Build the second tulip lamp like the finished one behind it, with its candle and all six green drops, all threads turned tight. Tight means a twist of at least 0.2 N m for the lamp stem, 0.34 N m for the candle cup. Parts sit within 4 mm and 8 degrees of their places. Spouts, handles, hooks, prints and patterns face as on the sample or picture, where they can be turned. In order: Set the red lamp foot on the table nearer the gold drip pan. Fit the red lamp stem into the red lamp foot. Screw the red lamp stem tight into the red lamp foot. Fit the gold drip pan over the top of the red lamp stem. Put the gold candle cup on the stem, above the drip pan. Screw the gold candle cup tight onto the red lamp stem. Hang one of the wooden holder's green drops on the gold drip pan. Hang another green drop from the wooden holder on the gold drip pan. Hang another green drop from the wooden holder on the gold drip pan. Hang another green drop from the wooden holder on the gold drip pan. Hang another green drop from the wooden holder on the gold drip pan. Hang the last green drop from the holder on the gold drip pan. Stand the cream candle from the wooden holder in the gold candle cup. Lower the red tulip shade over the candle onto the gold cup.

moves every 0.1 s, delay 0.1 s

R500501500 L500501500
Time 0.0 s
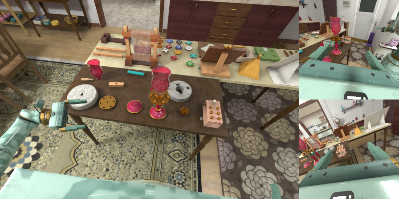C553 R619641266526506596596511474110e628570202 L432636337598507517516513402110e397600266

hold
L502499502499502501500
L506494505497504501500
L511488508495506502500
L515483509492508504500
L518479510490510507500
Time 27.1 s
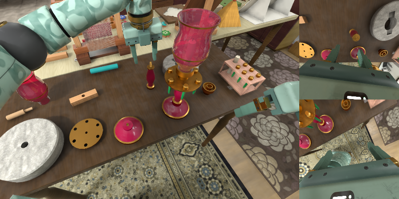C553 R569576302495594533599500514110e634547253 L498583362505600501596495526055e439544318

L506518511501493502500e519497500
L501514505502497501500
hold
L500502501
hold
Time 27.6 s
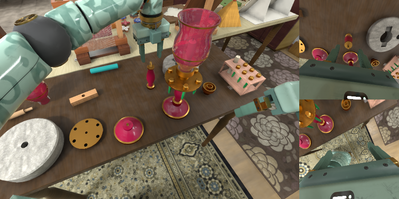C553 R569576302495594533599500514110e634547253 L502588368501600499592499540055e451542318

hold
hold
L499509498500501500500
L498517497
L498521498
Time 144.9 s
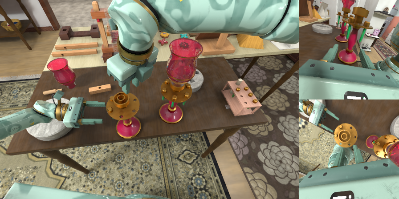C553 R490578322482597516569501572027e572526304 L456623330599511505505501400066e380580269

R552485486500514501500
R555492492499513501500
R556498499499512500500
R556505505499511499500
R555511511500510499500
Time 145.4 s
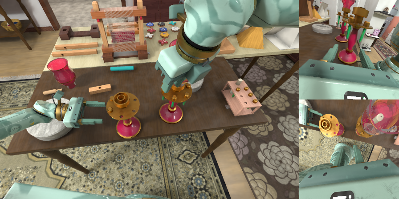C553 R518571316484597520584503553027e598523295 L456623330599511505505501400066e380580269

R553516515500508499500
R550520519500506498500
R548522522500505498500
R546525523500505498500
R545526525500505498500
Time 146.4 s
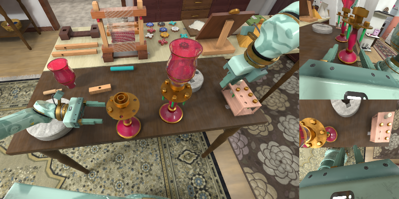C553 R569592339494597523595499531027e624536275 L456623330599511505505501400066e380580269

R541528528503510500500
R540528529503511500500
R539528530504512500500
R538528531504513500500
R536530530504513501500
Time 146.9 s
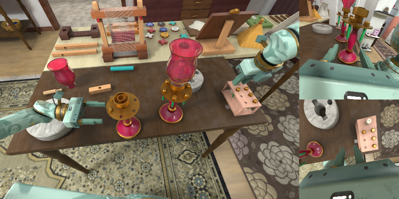C553 R590606354498596528599498513027e624544275 L456623330599511505505501400066e380580269

R533533529504513502500
R526534522504510501500
R514530513503506500500
R505521506
R500511503
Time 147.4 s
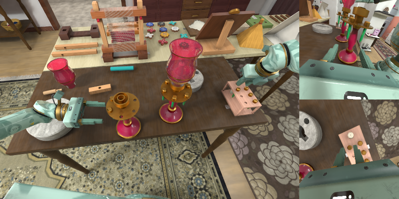C553 R606624366502594533600500493027e618554280 L456623330599512505505501400066e380580269

hold
R499501500
hold
R500501500
hold
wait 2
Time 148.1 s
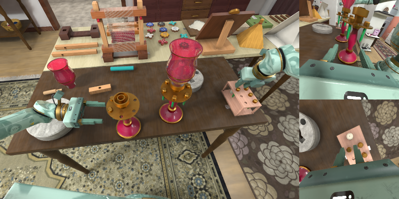C553 R606626367502594534600500493027e618555280 L456623330599511505505501400066e380580269

R499506499
R498511499501501501500
R499514499
R500512499
R500507500
hold
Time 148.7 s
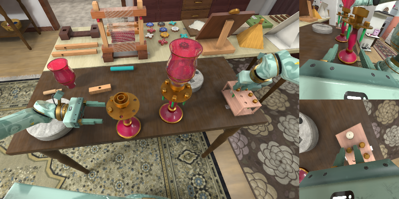C553 R606630367502594535600501492027e617557280 L456623330599511505505501400066e380580269

R500502500
R500502499500500500473
R500501499
hold
hold
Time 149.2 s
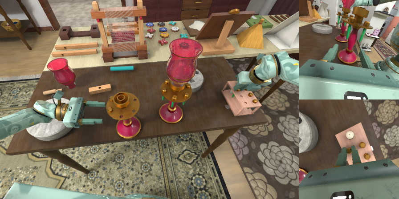C553 R606631367502594535600501492016e617558280 L456623330599511505505501400066e380580269

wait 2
R500487500
R500471500
R499456500
R496450497499499500500
R486452490499497500500
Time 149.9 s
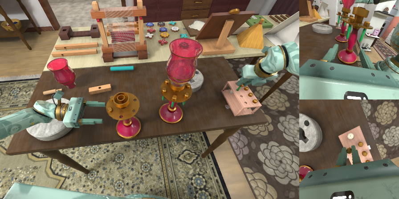C553 R605620367502594535600501492016e619552279 L456623330599511505505501400066e380580269

R473460481498496500500
R463470474497495500500
R458477470496494500500
R455481468496493500500
R455482468497493500500
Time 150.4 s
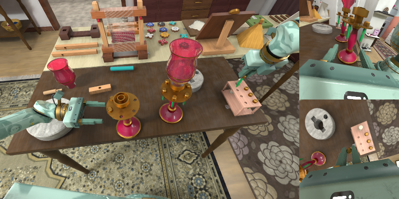C553 R591600357500595532600500500016e624542275 L456623330599511505505501400066e380581269

R454483468498494500500
R454482468498494501500
R454482469499494501500
R454483469500494500500e492486509
R453483470501495500500e488485513
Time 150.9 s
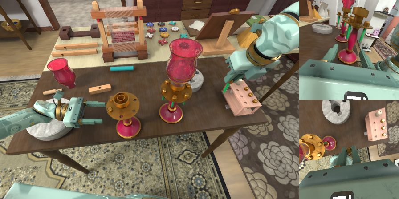C553 R568589340497596529599500511016e623537276 L456623330599511505505501400066e380580269

R452483470501495500500e485486516
R451485472501495500500e480487520
R450487475502495500500e476488523
R447491478502494501500e469488526
R445494480501494501500e463490528
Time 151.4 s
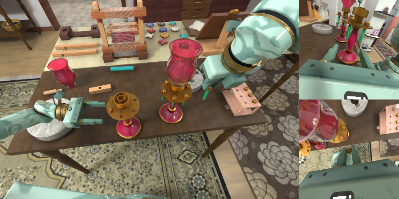C553 R543581325495595532598499520016e614530285 L456624330599511505505501400066e380581269

R444497484501494500500
R443500488500493500500
R443503491500492501500
R443505493500492501500
R443507495500492501500
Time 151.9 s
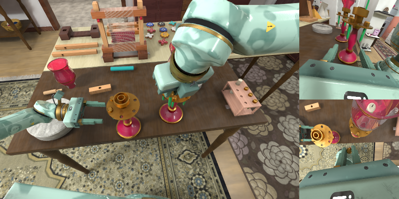C553 R510580317490594532594499533016e585527302 L456623330599511505505501400066e380581269

R443508497500492501500
R443510498500492501500
R447513498500493501500
R462517498501495501500
R478519499501497501500
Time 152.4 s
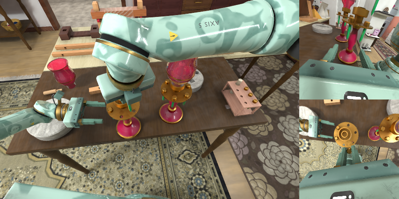C553 R483584316486595530590499544016e563530306 L456623330599511505505501400066e380581269

R491514500
R497507500
hold
hold
hold
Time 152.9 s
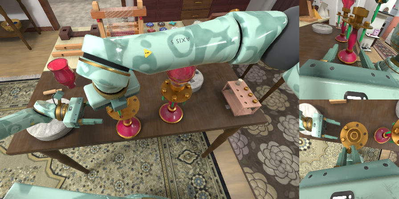C553 R477589315485594530588499547016e557533306 L456623330599511505505501400066e380581269

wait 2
R500506501
R500512501
R500519501
R500523500
R500527500
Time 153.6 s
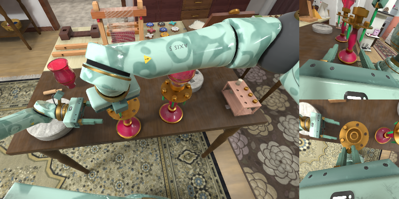C553 R477594316485594530589499547016e557536306 L456623330599511505505501400066e380581269

R500528499
R500523499
R500516500
R501509500
hold
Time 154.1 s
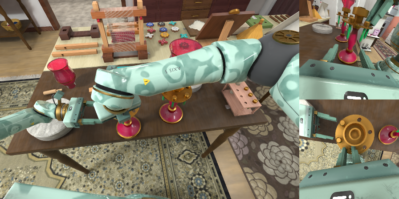C553 R477605316485594530588500547016e556544306 L456623330599511505505501400066e380581269

hold
hold
R501503500500500499511
hold
R500503499
hold
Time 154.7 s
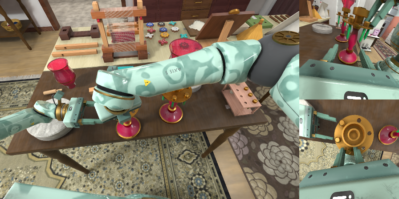C553 R477605316485594530588499547027e557544306 L456623330599511505505501400066e380581269

R500496499
R500484499
R505472498499501500500
R515468494499503501500
R529477489499506501500
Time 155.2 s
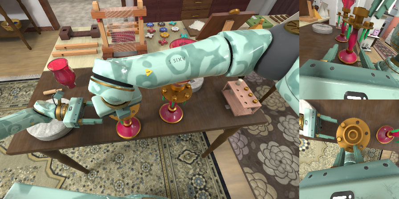C553 R480595315485594530589500545027e560537306 L456623330599511505505501400066e381581269

R541495484499508501500
R548508482499510501500
R551513481499511501500
R552514482498511501500
R552514485498511501500
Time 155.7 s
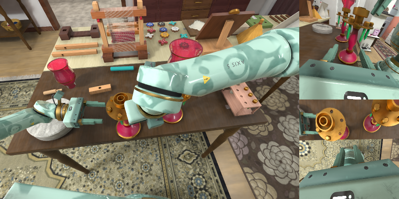C553 R501596307487594531595503531027e576537305 L456623330599511505505501400066e380581269

R553514490498510501500
R554514496498509501500
R554513502498509500500
R553512509498508500500
R551512515497507500503
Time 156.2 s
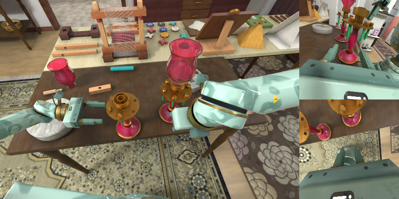C553 R529603305490595530599506514027e603541294 L456623330599511505505501400066e380581269

R549512520497506500500
R547510524497506500500
R545509527498505500500
R544509529498504500500
R545509529498504500500
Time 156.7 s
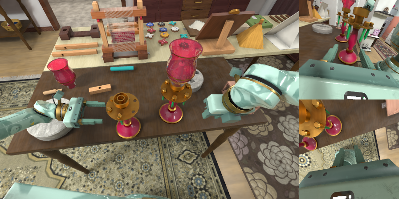C553 R554608318492596526600507503030e623543276 L456623330599511505505501400066e380581269

R545509528498505500500
R546509527498505499500
R546509527498505499500
R547508526498505499500
R548508524499505498500
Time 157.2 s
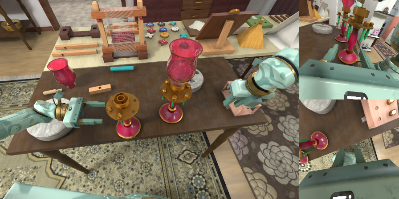C553 R579612333495598521600507494030e629544268 L456623330599511505505501400066e380581269

R548509522499505498500
R549509521499505497500
R550508521500505497500
R549510520500505497500
R547515519500505497500
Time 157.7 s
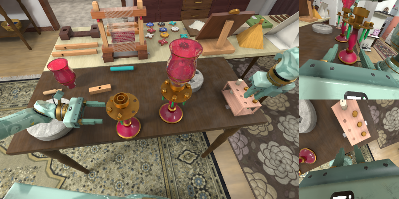C553 R608617346500598519599503484030e629546268 L456623330599511505505501400066e380581269

R537520515500504498500
R521523509500503498500
R508519503
R502510501
R499504500
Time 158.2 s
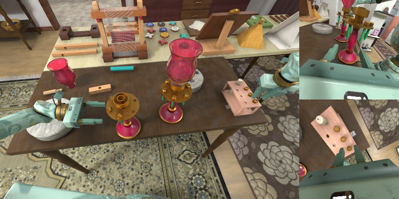C553 R619625350503598519598500480030e626550271 L456623330599511505505501400066e380581269

hold
hold
R500501500
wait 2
R499506499
R499512499
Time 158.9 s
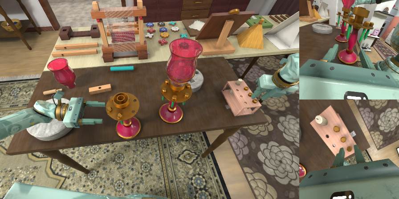C553 R619626350504598519598500480030e626550271 L456623330599511505505501400066e380581269

R500514499
R500512499
R500507500
hold
hold
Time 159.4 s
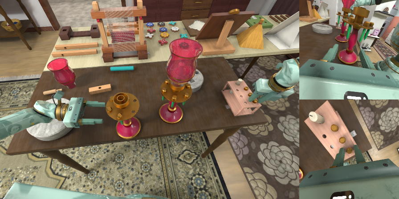C553 R618631350504598519598500480030e625553272 L456623330599511505505501400066e380581269

R500501499500500500470
hold
hold
hold
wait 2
R500488500e503488499
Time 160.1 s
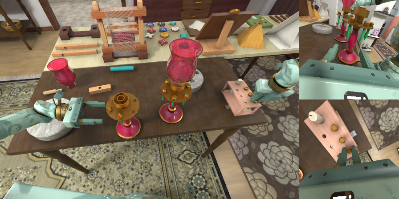C553 R618631350504598519598500480016e625553272 L456623330599511505505501400066e380581269

R500473500
R499459500
R497453499
R486454495499500501500
R473460490499501502500
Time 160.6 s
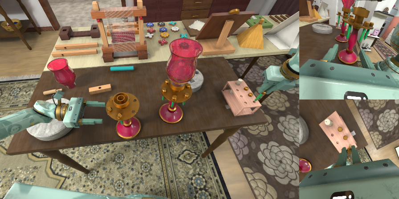C553 R617613349504598519598500480016e627545270 L456623330599511505505501400066e380581269

R462471485
R454481482500502501500
R451485481500502502500
R450485481
R450485481
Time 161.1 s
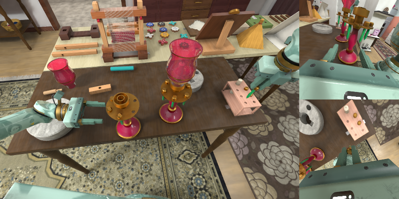C553 R596599341502598519597503477016e629538267 L456623330599511505505501400066e380581269

R451484481
R451484481499498501500
R451483481499497500500e488485516
R451482481499496499500
R452481482499495499500
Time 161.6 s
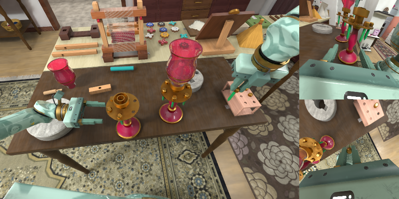C553 R570590331502598519598502480016e625534273 L456624330599511505505501400066e380581269

R453482482499494498500
R453481482499494498500
R452482484499493498500
R450483487499493498500
R449486492499494498500
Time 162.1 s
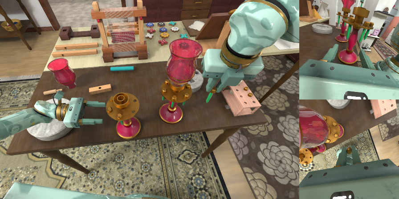C553 R545580322504598518600498491016e613526286 L456624330599511505505501400066e381581269

R448488497500495499500
R447492502500495500500
R447494506500496500500
R448497511
R448500516501498501500
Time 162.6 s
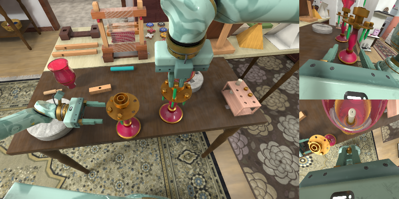C553 R517574322505598517600495499016e588521299 L456624330599511505505501400066e380581269

R449503519501498502500
R450505521501499503500
R451506523
R453508523501499502500
R458518520501499502500
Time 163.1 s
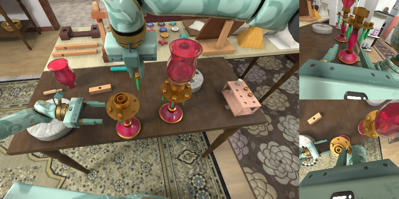C553 R489576333502599517600498501016e561522304 L456624330599511505505501400066e381581269

R467529516502499502500
R481532511
R494527505
R500517502
R502508501
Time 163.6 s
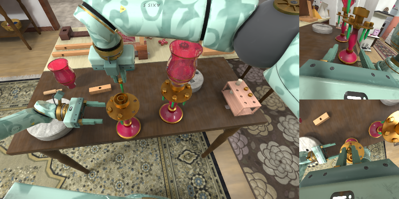C553 R477589338500598518600499502016e545531304 L456624330599511505505501400066e381581269

hold
R501502500
hold
hold
hold
R500506499
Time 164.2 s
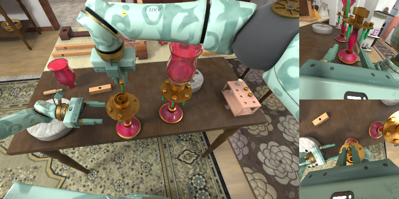C553 R478590339500598519600500502016e546532304 L456624330599511505505501400066e381581269

R501512499
R501518499
R501523500
R500527500
R500527499
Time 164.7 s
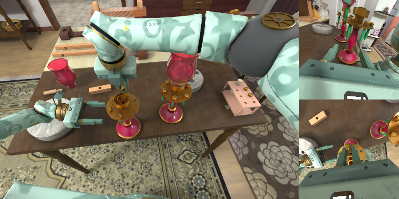C553 R478600339500598518600499502016e546538305 L456624330599511505505501400066e381581269

R500522499
R500516499
R500508499
R500503500
hold
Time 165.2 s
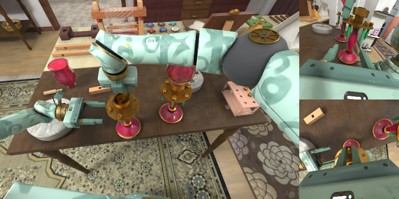C553 R478606339500598519600500502016e545542305 L456624330599511505505501400066e381581269

hold
R501503499500500500511
hold
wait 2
R500499500
R500487500
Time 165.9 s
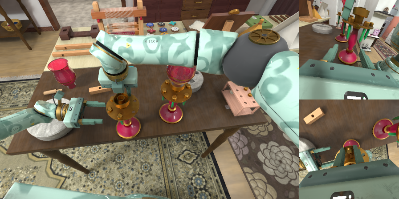C553 R478606339500598519600500502027e546542305 L456624330599511505505501400066e381581269

R501473499
R509462495501501500500
R519459489
R532466482502502499500
R541475477503503499500e547479500
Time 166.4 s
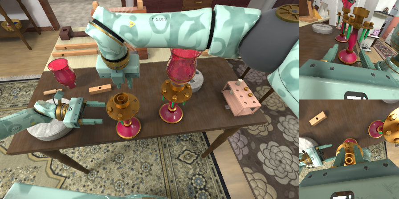C553 R482592336500598520600500502027e551532305 L456624330599511505505501400066e381581269

R546479474503503499500
R547480474503503499500
R549483476503503499500
R551488479503502500500
R554494484502502500500
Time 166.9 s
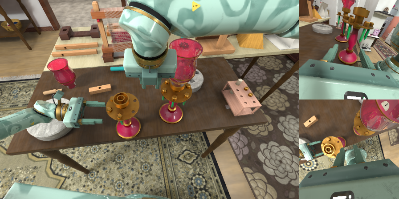C553 R505579324502596526600499497027e576522303 L456623330599511505505501400066e380581269

R556501490501503500500
R557508497501503500500
R556515502500502500503
R553521507500501501500
R550524511500501501500
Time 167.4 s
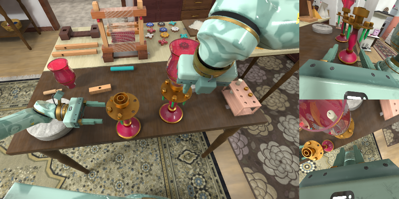C553 R534580320501596530600501493027e604524292 L456623330599511505505501400066e380581269

R548527515499502501500
R546529517
R546528518500501501500
R546527519500501501500
R546527520
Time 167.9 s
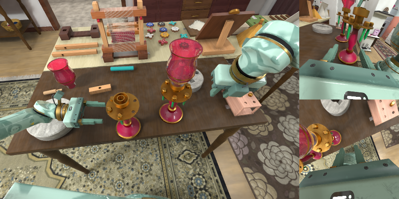C553 R559594329499596528600503491030e622534277 L456623330599511505505501400066e380581269

R546527520500501500500
R546525522501502500500
R546522523
R547520524502502499500
R547519525502502498500
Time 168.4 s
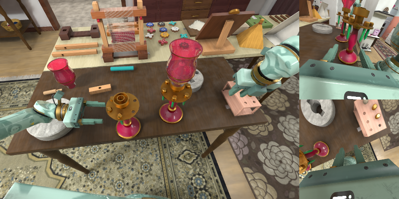C553 R584607340499596528599504489030e628541269 L456623330599511505505501400066e380581269

R547517527503502498500
R547515528503502498500
R546518528503502497500
R541521525503502497500
R527523518
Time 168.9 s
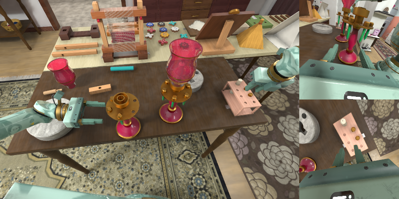C553 R610617354504595532599501485030e627546270 L456623330599511505505501400066e380581269

R513523509502501499500e494507507
R503516504
R500507502
hold
R499501500
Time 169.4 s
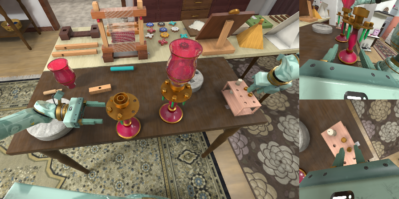C553 R618626359506594534599500484030e624551273 L456624330599511505505501400066e380581269

hold
hold
R500506499
R500512499
R499513500
R499511500
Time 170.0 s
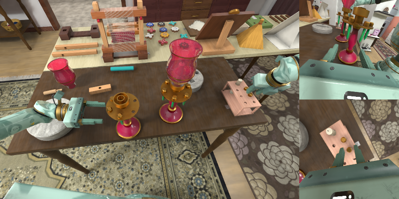C553 R617628359506594534599500484030e624552273 L456624330599511505505501400066e380581269

R500507500
R500504500501500500500
hold
R500501499
hold
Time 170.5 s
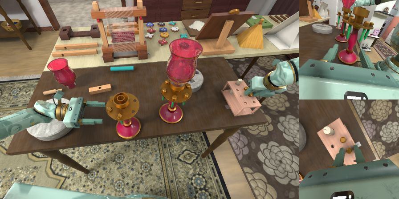C553 R617631359506594534599500484030e623553274 L456624330599511505505501400066e380581269

R500500500500500500470
hold
R500501500
hold
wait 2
R500487499
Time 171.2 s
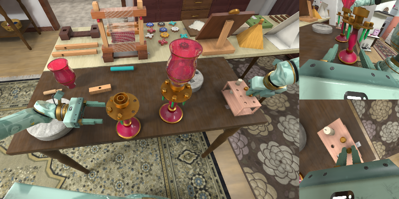C553 R617631359506594534599500484016e623553274 L456624330599511505505501400066e380581269

R500471499
R500457500
R496451499499499501500
R484453493498496501500
R470461486498494501500
